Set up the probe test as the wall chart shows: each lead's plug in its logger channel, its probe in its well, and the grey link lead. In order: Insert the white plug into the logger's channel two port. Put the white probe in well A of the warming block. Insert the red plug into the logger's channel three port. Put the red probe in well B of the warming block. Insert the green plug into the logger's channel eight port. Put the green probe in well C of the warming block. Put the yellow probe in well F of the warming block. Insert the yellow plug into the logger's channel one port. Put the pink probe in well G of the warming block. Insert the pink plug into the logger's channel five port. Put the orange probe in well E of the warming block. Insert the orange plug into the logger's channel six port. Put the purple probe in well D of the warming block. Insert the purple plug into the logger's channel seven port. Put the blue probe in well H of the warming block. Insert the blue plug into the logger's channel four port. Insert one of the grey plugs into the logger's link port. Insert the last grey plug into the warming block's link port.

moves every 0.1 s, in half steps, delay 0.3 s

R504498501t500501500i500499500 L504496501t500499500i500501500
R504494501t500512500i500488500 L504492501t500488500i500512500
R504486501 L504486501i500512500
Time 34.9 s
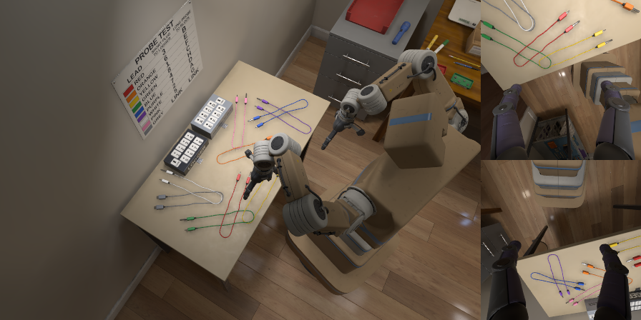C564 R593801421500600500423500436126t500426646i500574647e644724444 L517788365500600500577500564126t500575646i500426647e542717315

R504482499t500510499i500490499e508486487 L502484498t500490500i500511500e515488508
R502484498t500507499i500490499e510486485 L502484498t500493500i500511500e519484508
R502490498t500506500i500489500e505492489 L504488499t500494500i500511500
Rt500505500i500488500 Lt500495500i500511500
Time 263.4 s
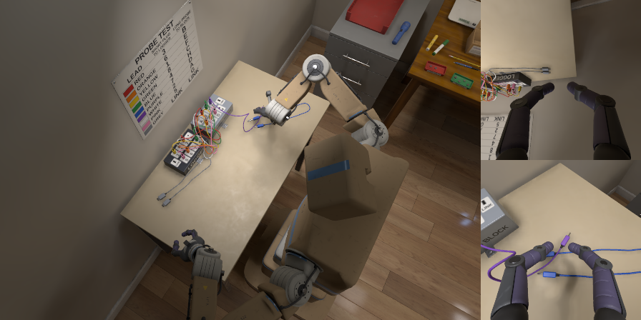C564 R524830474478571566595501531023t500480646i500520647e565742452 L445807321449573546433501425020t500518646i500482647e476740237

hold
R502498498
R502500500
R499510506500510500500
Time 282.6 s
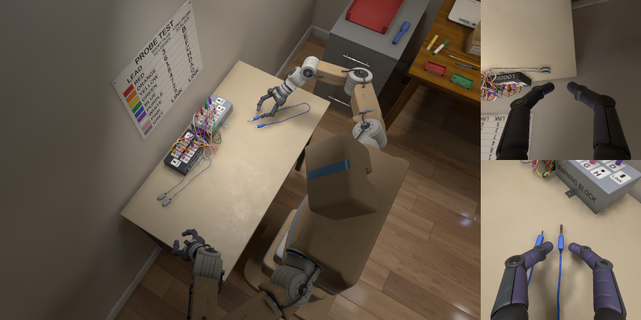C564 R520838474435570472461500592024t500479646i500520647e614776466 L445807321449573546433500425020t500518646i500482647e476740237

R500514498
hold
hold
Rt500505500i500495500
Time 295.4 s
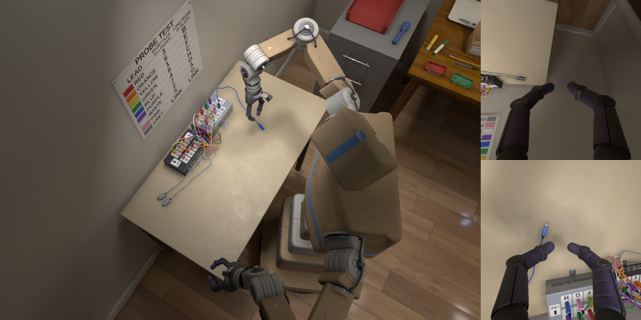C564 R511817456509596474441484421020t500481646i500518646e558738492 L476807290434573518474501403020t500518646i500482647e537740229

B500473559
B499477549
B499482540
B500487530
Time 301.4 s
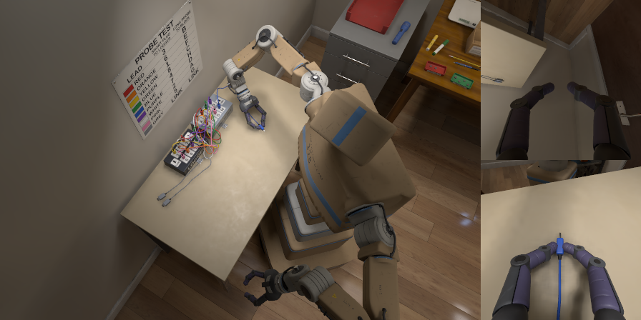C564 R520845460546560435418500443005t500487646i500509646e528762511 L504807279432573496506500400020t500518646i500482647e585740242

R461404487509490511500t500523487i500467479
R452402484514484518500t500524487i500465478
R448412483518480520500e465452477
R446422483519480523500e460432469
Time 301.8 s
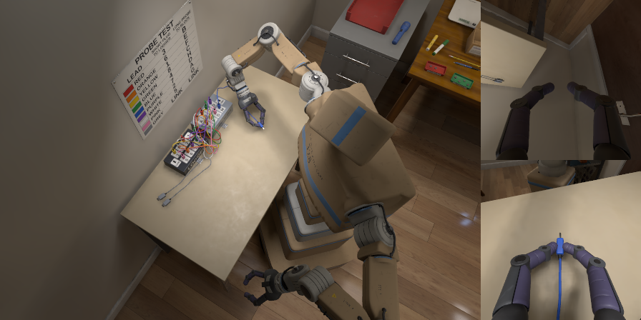C564 R517837460546561435419500442005t500487646i500509646e530760512 L503807279432573496506500400020t500518646i500482647e585740242

R440424482519478527500e457420458
R430424479522474533500t500522489i500468481e454414446
R416422475527470540500t500516493i500476488e454404432
R409428472529470544500t500511495i500483492e465398423
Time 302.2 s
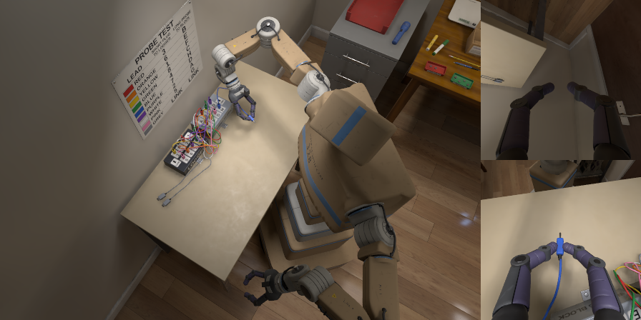C564 R506819457543575449427496432005t500488646i500509646e525750509 L503807279432573496506500400020t500518646i500482647e585740242

R403438472528470550500t500513495i500481491e474408420
R399456473529468554500t500516493i500477488e481434429
R395472472531468560500t500518491i500474486e482456439
R393494472528470564500t500521489i500471483e481482457
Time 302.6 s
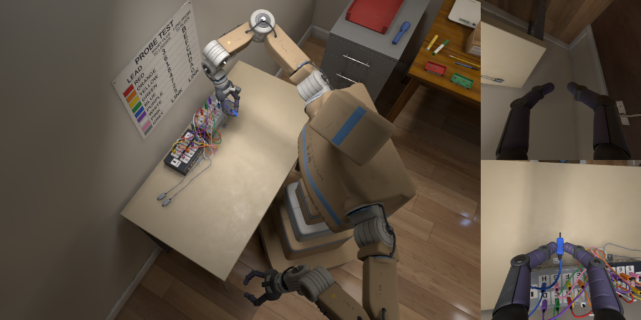C564 R488804453528592472444492417006t500487646i500510646e517730496 L503807279432573496506500400020t500518646i500482647e585740242

R397512473524472564500t500523488i500468480
R410530476521476559500t500525486i500465477
R422540478517478557500e471540492
R436550482514482552500t500524487e467562504
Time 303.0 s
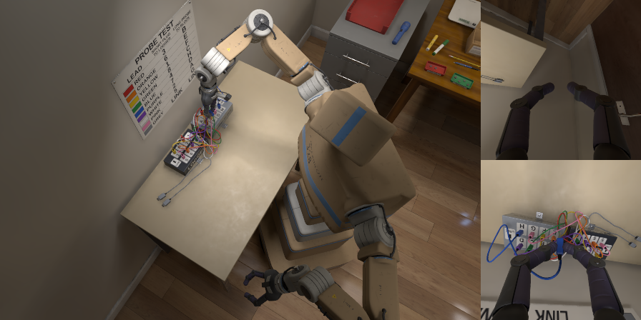C564 R464798448491600496468493406006t500487646i500510646e514720483 L504807279432573496506500400020t500518646i500482647e585740242

R447558487510486546500e467572506
R467566492506492531500e471566502
R484572496502496516500
R496564499
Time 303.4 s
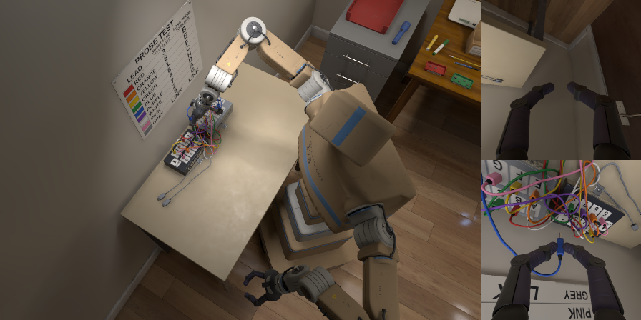C564 R446806443453588505485498401005t500488645i500509646e508727481 L504807279432573496506501400020t500518646i500482647e585740242

R502550502e489546505
R504534502t500522489i500468480e493540507
R505522505t500516492i500476487e496524503
R504510502t500511495i500483492
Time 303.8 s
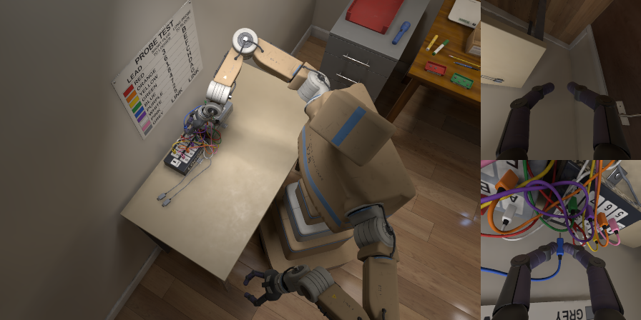C564 R440819442441581506490500401005t500488645i500509646e503738480 L504807279432573496506500400020t500518646i500482647e585740242

hold
R502500500
hold
hold
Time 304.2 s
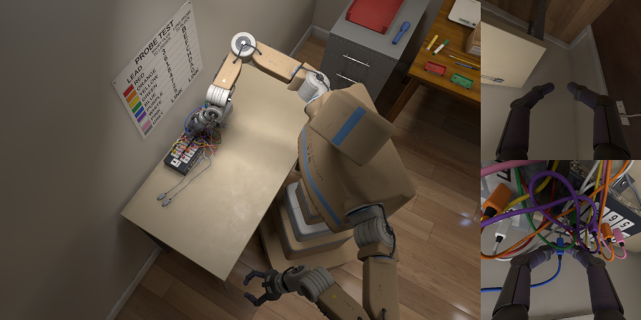C564 R440825442441580506489500401006t500487646i500510646e502743482 L504807279432573496506500400020t500518646i500482647e585740242

hold
R504502502500500502500
R503506504499500504500
R501510504
R502512502
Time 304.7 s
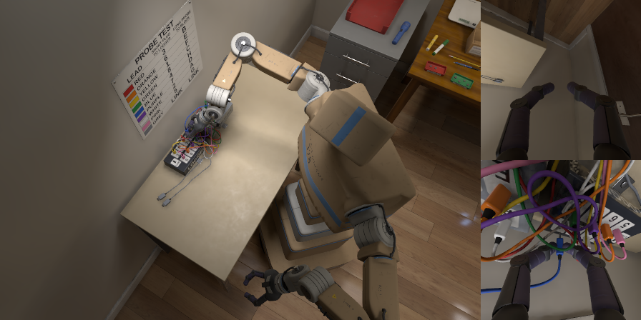C564 R440825442441581506489499401006t500487646i500510646e502743482 L504807279432573496506500400020t500518646i500482647e585740242

R502514500
R502514500
R504508501t500515494i500479490
Rt500517492i500476487
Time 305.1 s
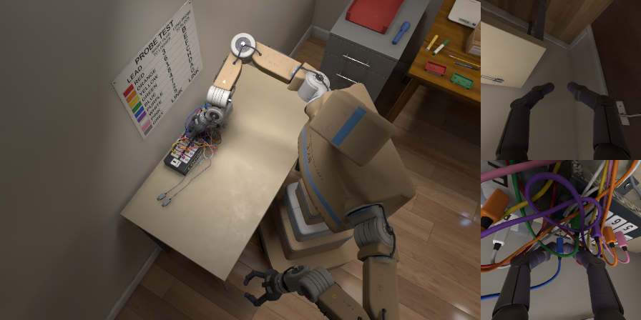C564 R440827443440580506489499401006t500487646i500510646e502745482 L504807279432573496506500400020t500518646i500482647e585740242

Rt500520491i500473485
Rt500522489i500470482
Rt500524487i500467479
R502504502t500525486i500465477
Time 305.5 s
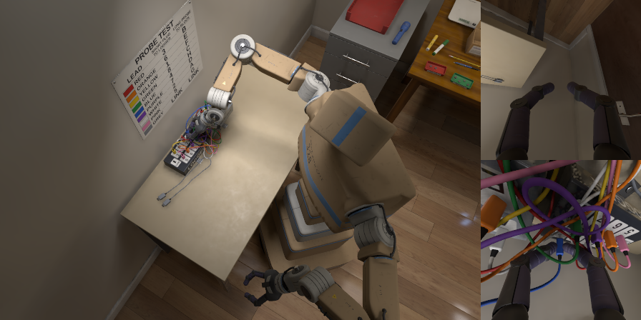C564 R440829442439579506489499401006t500487646i500509646e502746482 L504807279432573496506501400020t500518646i500482647e585740242

R502508502t500525487
R502514502
R502518502
R502518502
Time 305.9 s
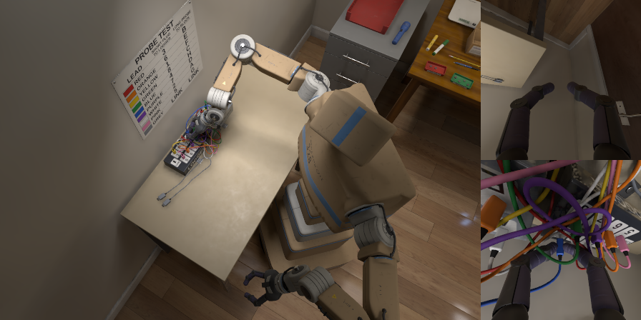C564 R440829442439579506489499401005t500488645i500509646e502746482 L504807279432573496506501400020t500518646i500482647e585740242

R501520504
R501522504
hold
R504514502
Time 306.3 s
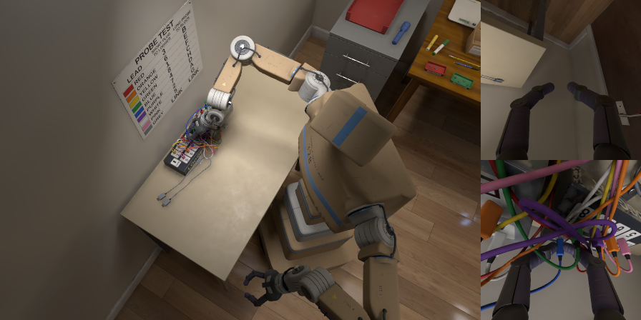C564 R440831442439579506489499401005t500488645i500509646e501747482 L504807279432573496506501400020t500518646i500482647e585740242

hold
hold
R502506500t500523488i500468480
R502498500500500500500t500514493i500480489
R500498498t500501499i500499498
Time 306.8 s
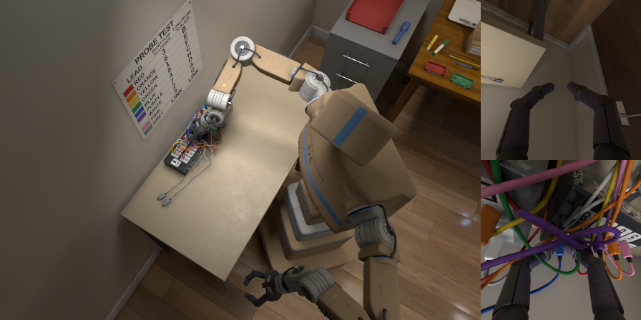C564 R440832443439579506489499401005t500488645i500509646e501748482 L504807279432573496506501400020t500518646i500482647e585740242

R502496498t500495501i500508501
R512482500t500495501i500510501
R522462499t500495501i500510502
R541432497t500496500i500508501e511458505
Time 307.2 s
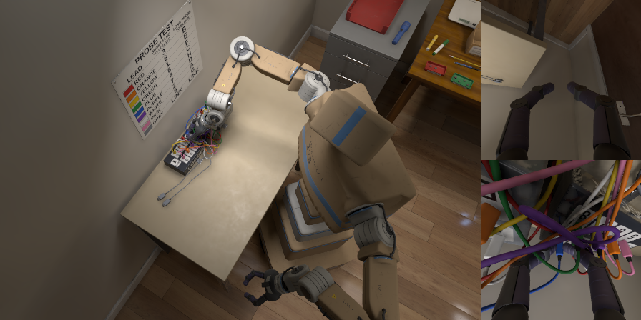C564 R440832442439579506489499401008t500486645i500510645e501748482 L503807279432573496506500400020t500518646i500482647e585740242

R551412492t500498500i500506501e516442504
R551412476492504501500t500501500i500501500e514444498
R540428459478510501500i500498500
R513458443455520502500i500497500
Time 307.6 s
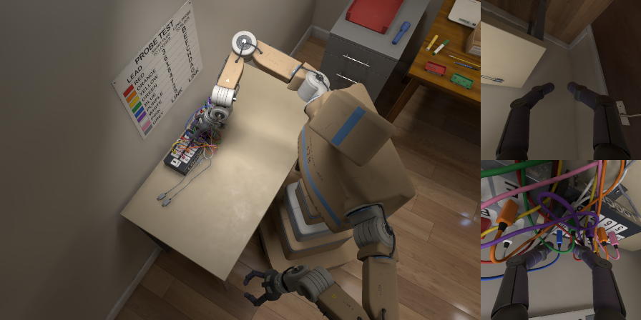C564 R446822442439579505490499401024t500480646i500520647e503743483 L503807279432573496506500400020t500518646i500482647e585740242

R490486434435530504500
R476502432425534501500
R470508434422536496500
R468512435422538492500e496550514
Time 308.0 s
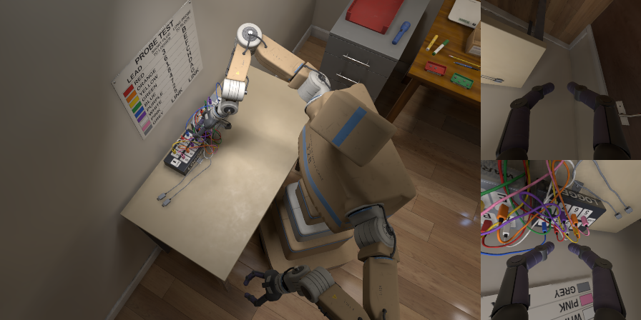C564 R451810432437577494480476405021t500481646i500519647e506735484 L504807279432573496506501400020t500518646i500482647e585740242

R468514437423540488500e497548508
R470516438425540484500e490548497
R467516439426542482500
R467518441428546479500
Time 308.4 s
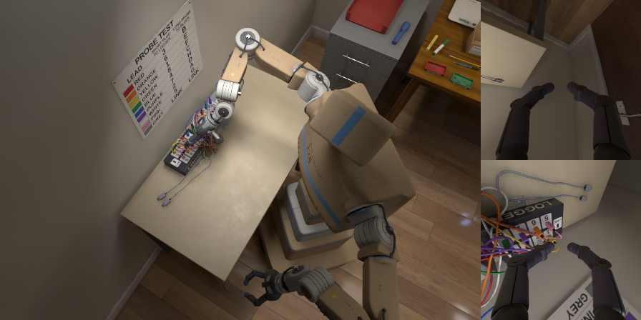C564 R444812417434570471456434440021t500481646i500518647e506745488 L504807279432573496506500400020t500518646i500482647e585740242

R467520443431548475500
R469520444433546473500
R469522444435550472500e479548457
R471524446439552470500e480550449
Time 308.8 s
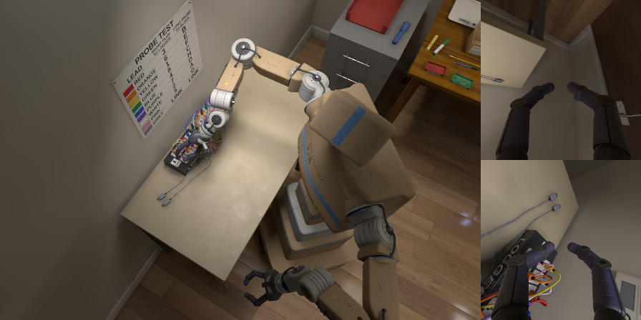C564 R437816404432561459435424495021t500481646i500518647e503755485 L504807279432573496506500400020t500518646i500482647e585740242

R471522446441552470500e487570444
R474522454449548471500e496584449
R478522463459542475500e503582448
R482520467463540477500e507574446
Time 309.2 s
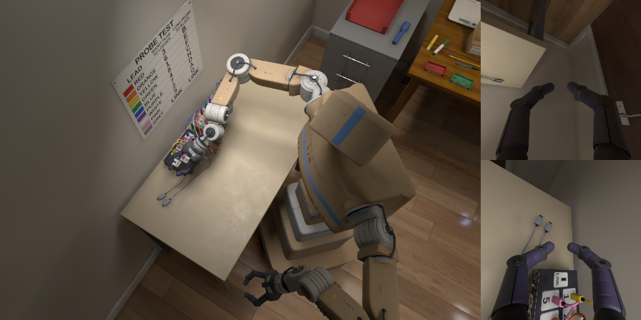C564 R430821392429556457430450551021t500481646i500518647e498765476 L504807279432573496506500400020t500518646i500482647e585740242

R483518472468536480500e509560445
R483524472470534480500e510554441
R483528472476532481500e512548439
R490526481485520490500e510534455
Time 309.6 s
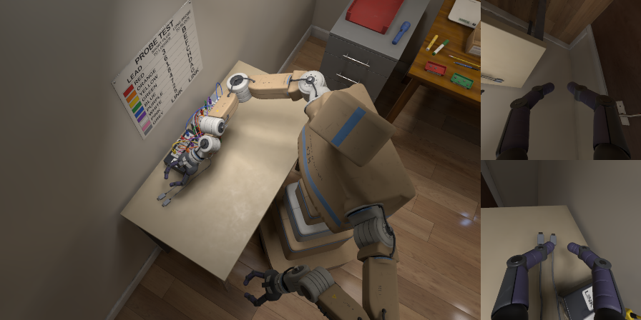C564 R425826384428558462444482581021t500481646i500518647e498780466 L504807279432573496506501400020t500518646i500482647e585740242

R495520489e509522475
R498510500
hold
hold
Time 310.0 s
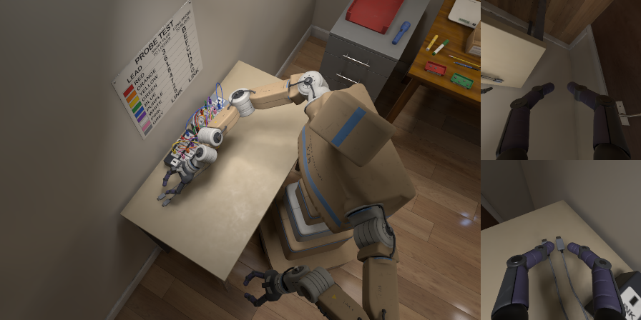C564 R422832379428560467458500591021t500481646i500518647e500790455 L503807279432573496506501400020t500518646i500482647e585740242

R504498501
R502500500t500497500i500503500
R494510499e502508484
R484520496e505514474
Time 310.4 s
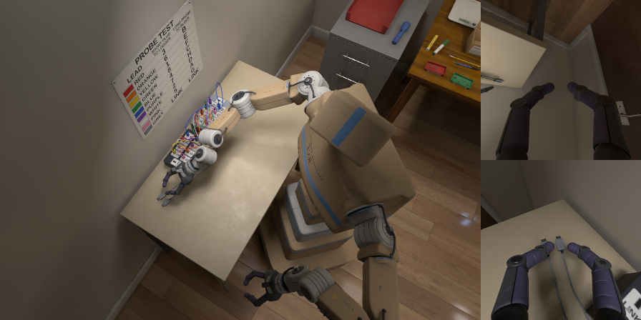C564 R421833379427560467458500591021t500481646i500518647e501791454 L504807279432573496506501400020t500518646i500482647e585740242

R477530491500500500500e507516463
R471534490e508514455
R480534495e509514461
R492530501e512516471
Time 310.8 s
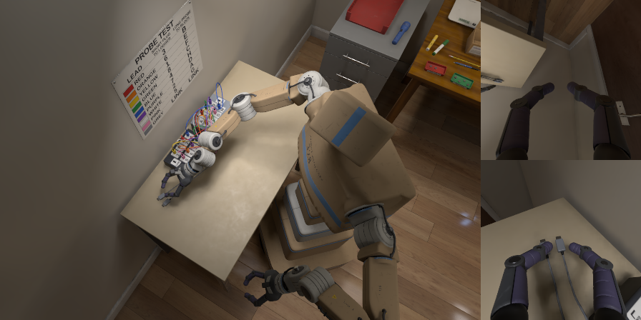C564 R419837378427560467458500591026t500478646i500521647e502793452 L504807279432573496506501400020t500518646i500482647e585740242

R500522502e510516481
R502514502e508512487
R502504502
Rt500499500
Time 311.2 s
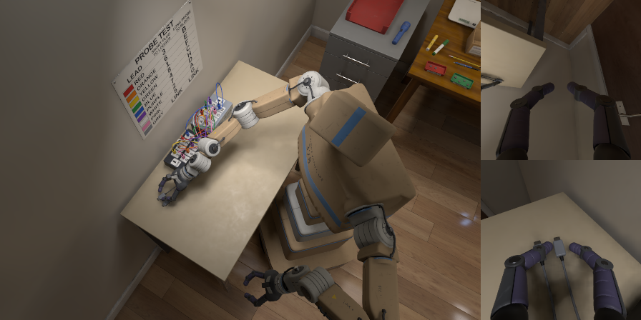C564 R415844376428560467458500591026t500479646i500521647e504796445 L504807279432573496506501400020t500518646i500482647e585740242

hold
hold
Ri500500499
Rt500503500i500495499
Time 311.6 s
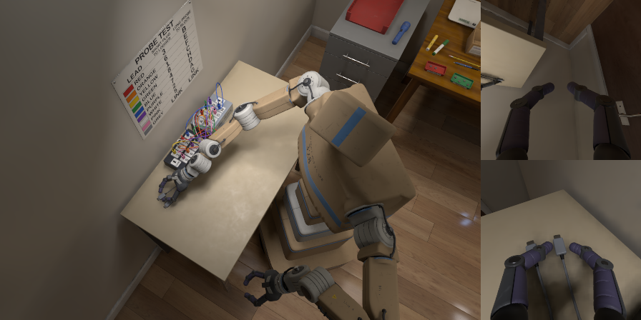C564 R415845376427560467458500591026t500479646i500522647e505798444 L504807279432573496506501400020t500518646i500482647e585740242

Rt500505500i500494500
Rt500505500
Rt500505500i500495500
Rt500505500i500495500
Rt500503499i500495498
Rt500513494i500481491
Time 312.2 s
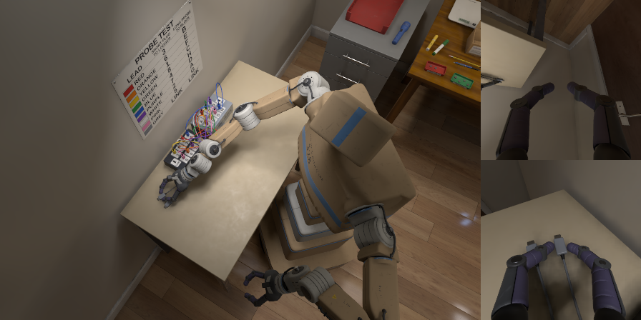C564 R415845376427560466458500591018t500482646i500517647e505798444 L504807279432573496506501400020t500518646i500482647e585740242

Rt500522489i500469483
Rt500526486i500466480
hold
hold
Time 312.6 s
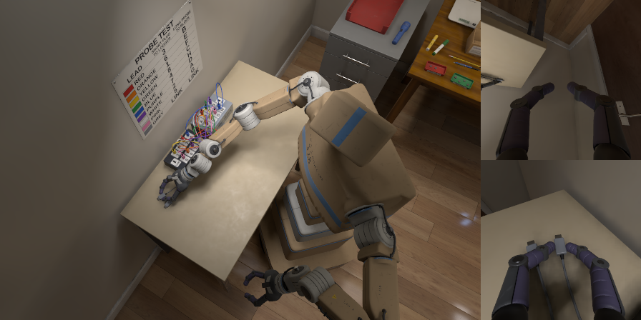C564 R415845376427560466458500591014t500484646i500514646e505798444 L504807279432573496506501400020t500518646i500482647e585740242

Rt500515493i500478490
R501496504t500502499i500496499
R502496502500494500500t500498500i500501500e503504494
R504496501500488500500t500497500i500503500e502504498
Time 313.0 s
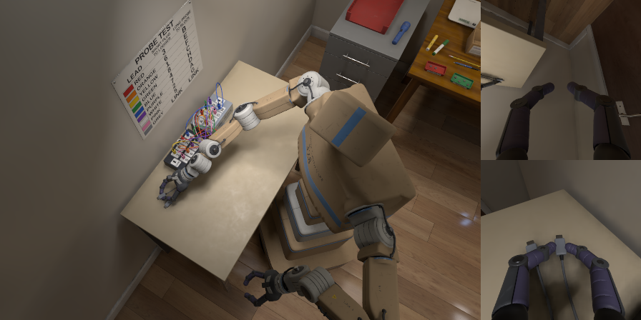C564 R415845376427560467458500591012t500485645i500513646e505798444 L504807279432573496506501400020t500518646i500482647e585740242

R504496501500482500500t500497500
R504496502500478500500t500498500
R504498502500482500500i500501500
R502498502500490500500t500499500
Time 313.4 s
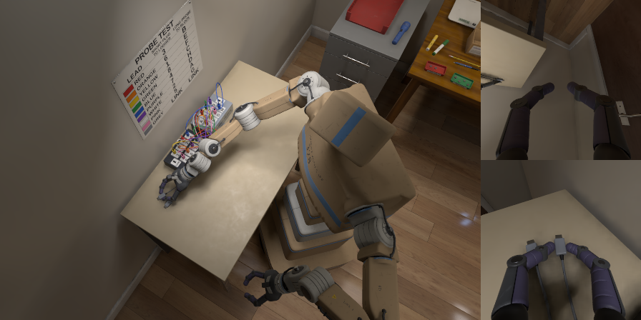C564 R415845376429560464454500589017t500482645i500516646e505799444 L504807279432573496506501400020t500518646i500482647e585740242

R502498502
hold
hold
hold
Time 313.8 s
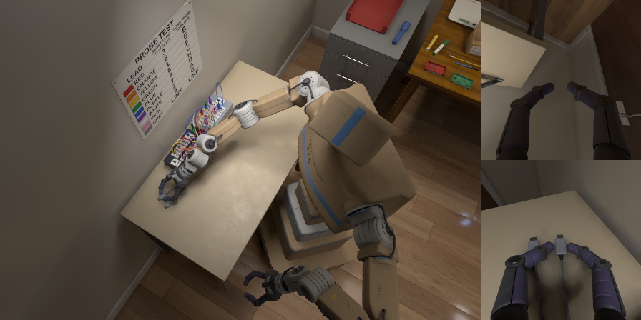C564 R416845376434560456444499583020t500481645i500517646e504798446 L504807279432573496506501400020t500518646i500482647e585740242

Rt500503501i500496501
hold
Rt500504500i500496500
Rt500501500i500498500
Rt500510496i500485494
Rt500519491i500472485
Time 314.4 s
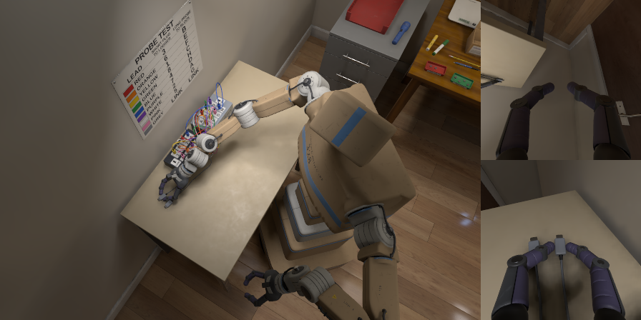C564 R416845376434560455444500583016t500482646i500515647e504797446 L504807279432573496506501400020t500518646i500482647e585740242

Rt500526487i500465478
Ri500466479
hold
hold
R502478502
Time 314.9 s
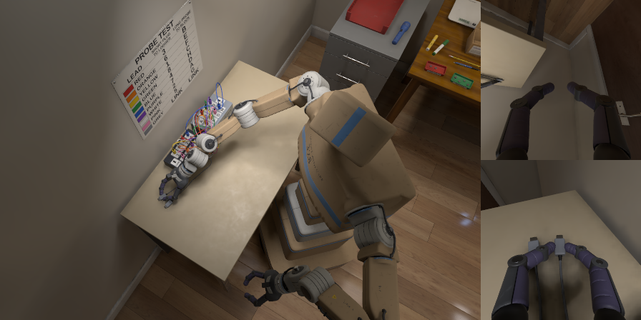C564 R416845376434560455444500583012t500484645i500512646e504797446 L504807279432573496506501400020t500518646i500482647e585740242

R502456502502498502500
R503430510511486511500t500522489i500469483
R507416521521470523500t500516493i500477489
R510420530534456533500t500512495i500483492
